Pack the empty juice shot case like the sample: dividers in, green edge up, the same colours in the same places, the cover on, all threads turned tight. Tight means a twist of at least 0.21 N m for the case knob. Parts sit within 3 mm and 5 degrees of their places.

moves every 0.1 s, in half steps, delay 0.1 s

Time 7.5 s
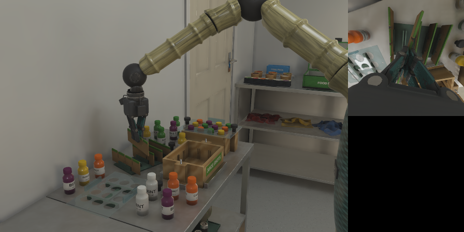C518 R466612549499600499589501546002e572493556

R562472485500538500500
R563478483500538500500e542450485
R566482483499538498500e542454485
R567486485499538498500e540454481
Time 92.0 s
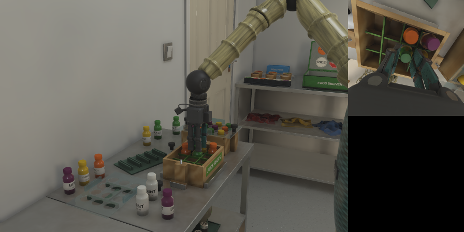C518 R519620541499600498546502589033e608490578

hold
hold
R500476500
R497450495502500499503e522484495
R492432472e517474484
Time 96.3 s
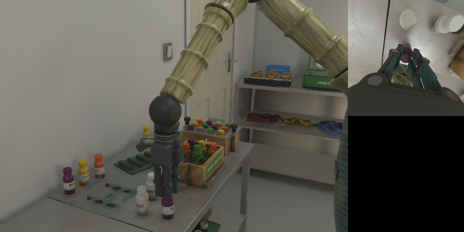C518 R493622464500600499546501589023e559483524

R512434523e547472534
R523426544e564468548
R534434566e571470562
R541450578e574478567
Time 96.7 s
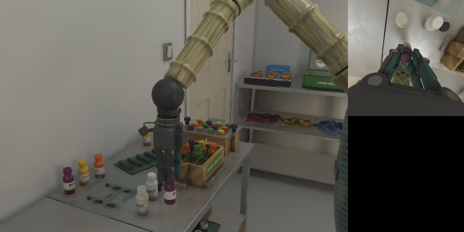C518 R496608471499600499546501589023e571476534

R543464586e575484569
R546474589e574492567
R546480591e576496567
R546484591e575500562
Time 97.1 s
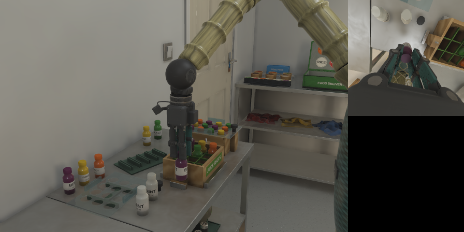C518 R506601490499600499546502589023e588474549

R547488590e575504562
R547490590e576508559
R548494592e579512560
R547496595e580516557
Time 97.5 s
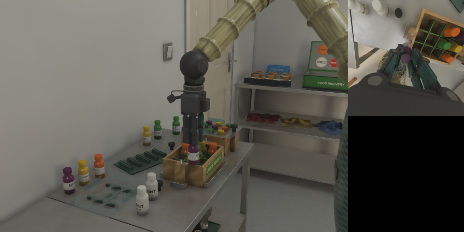C518 R516599510499600499546502589023e606476563

R547498593e580518553
R545500589e578520549
R540502576e566520540
R531506558e549516529
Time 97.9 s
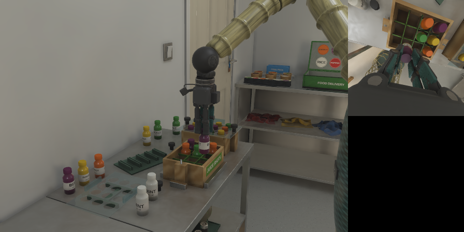C518 R525598527499600498546502589023e619480572

R518512534e524512517
R506514511e501504506
hold
hold
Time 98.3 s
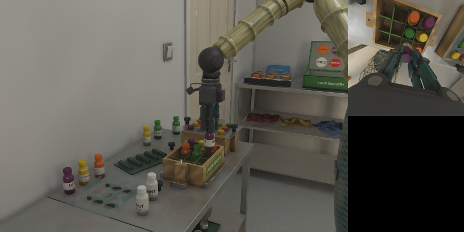C518 R530601535499600499546501589023e625483577

R500500500
hold
hold
hold
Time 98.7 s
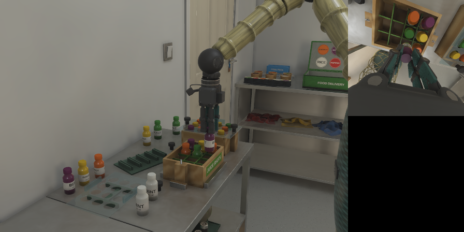C518 R530601535500600499546501589023e625483577

hold
R499520498499500503500
R497542499
R497564499e467518506
R497572499e459522508
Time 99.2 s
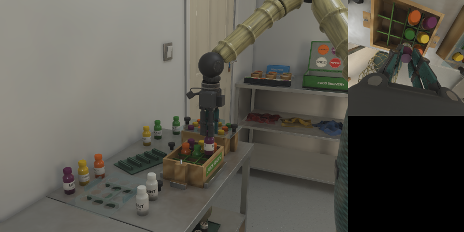C518 R529607535498600499546502589023e620485577

R500562500e464518505
R502542499e476512501
R501524497
R501510497500500500510
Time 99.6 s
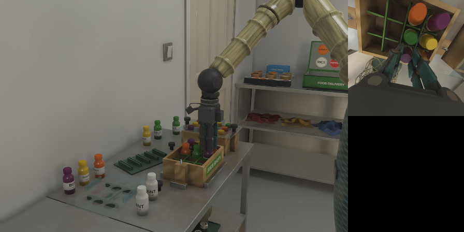C518 R529620535499600499546502589023e614488578

hold
R500500500
R500500500
hold
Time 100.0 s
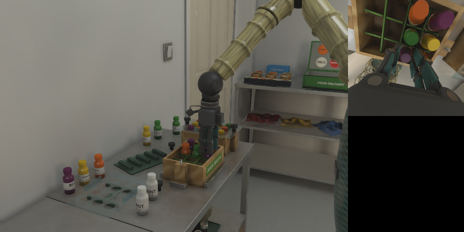C518 R529620535499600499546502589033e614488578

hold
R499474498
R497448504
R484432526e540494508
R467432553500500500503e536506517
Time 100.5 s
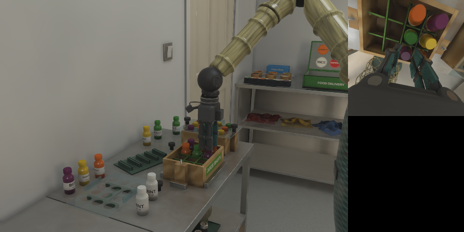C518 R529613536498600499546502589033e619486578

R451456580e516516518
R445482594e497526520
R443496598e483532520
R442500596e477530517
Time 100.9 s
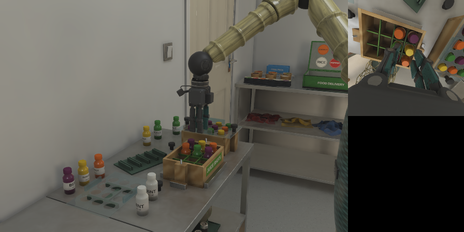C518 R518605554499600498546502589036e620491583

R441502599e472532515
R441500599503500501504e468532512
R442500596e464530510
R442500596e461532507
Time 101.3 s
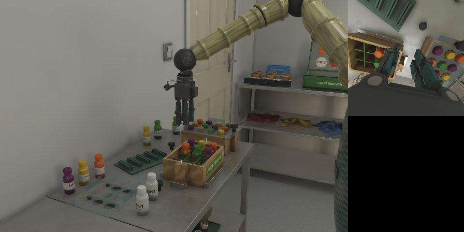C518 R506605575499600498546502589041e614498586

R439500600e455534505
R439502600e453536505
R441502599e447536503
R442502596502500499503e444540500
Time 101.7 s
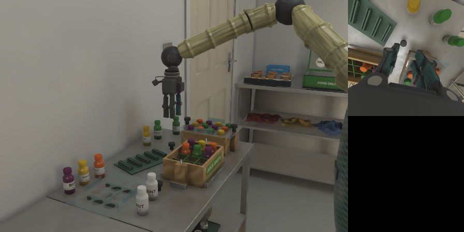C518 R493605597499600498546502589040e604506587

R440506597
R443516593
R455534573
R469548548
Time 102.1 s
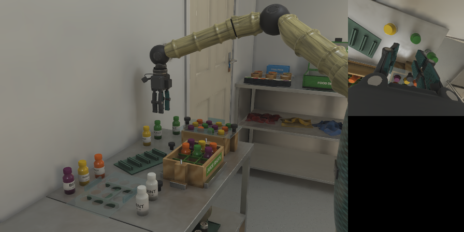C518 R482606616500600498546501589043e593514586

R485544524
R494528505
R499512498
hold
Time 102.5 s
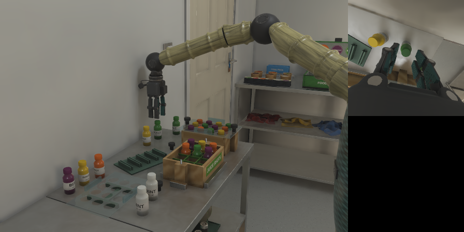C518 R478615623500600499546501589043e587521586

hold
hold
hold
hold
R502514499
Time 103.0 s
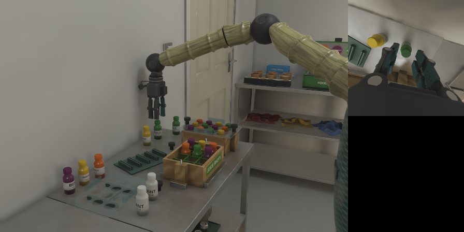C518 R478615623499600499546501589043e587521586

R502530499e500520509
R500536500e502522508
R500528500e497514504
R502514499e498506501
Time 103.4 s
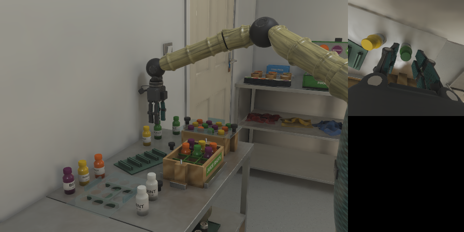C518 R478622623499600499546501589043e586524587

R501502497
hold
R500498500500500500476
hold
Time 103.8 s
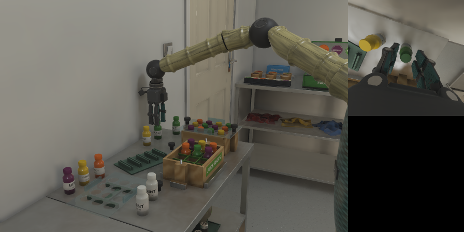C518 R479623623499600499546501589039e586525587

hold
hold
hold
R501498497500500500495
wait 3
R499474498
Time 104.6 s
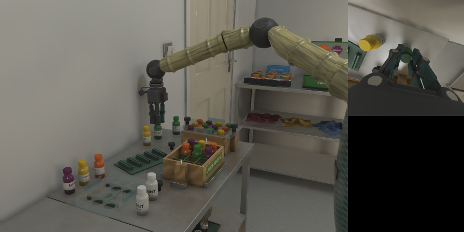C518 R479623623499600499546501589023e586525587

R501448493
R508422476
R513410457
R518414436e539442493
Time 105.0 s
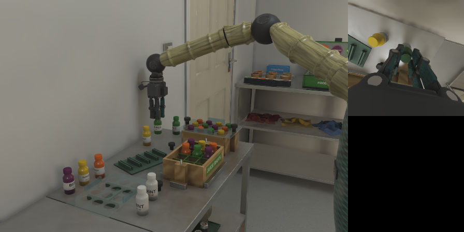C518 R480611620499600499546501589023e590515585

R523430418e544446493
R528448406
R528458399
R529468397
